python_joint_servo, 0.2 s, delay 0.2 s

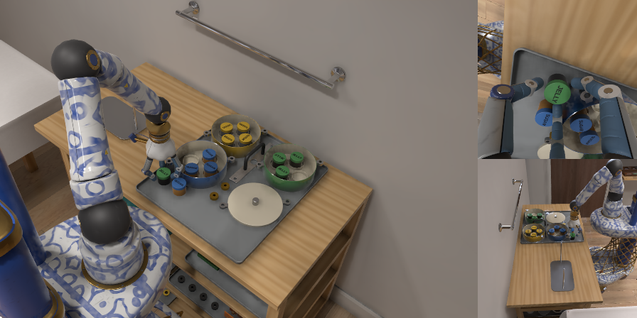R joints -62 34 -40 125 40 34 2, 388 172 45, 0 0 -100, 98 -17 0, 51, tips 0 -33 146, 29 17 146, -29 16 146. Torso joints 464. Base. Camera -269 -582 1121, 57 41 -71, 62 -78 5
arm.servo_j([-1.078, 0.590, -0.700, 2.183, 0.694, 0.596, 0.041])
arm.gripper.move(0.051)
arm.move_thumb(0.000, -0.033, 0.146)
arm.move_index(0.029, 0.017, 0.146)
arm.move_middle(-0.029, 0.016, 0.146)
torso.move(0.464)
base.move(0.000, 0.000, 0.000)

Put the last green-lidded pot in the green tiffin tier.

arm.servo_j([-1.077, 0.589, -0.698, 2.184, 0.696, 0.594, 0.039])
arm.gripper.move(0.044)
arm.move_thumb(0.000, -0.028, 0.146)
arm.move_index(0.024, 0.014, 0.145)
arm.move_middle(-0.024, 0.013, 0.145)
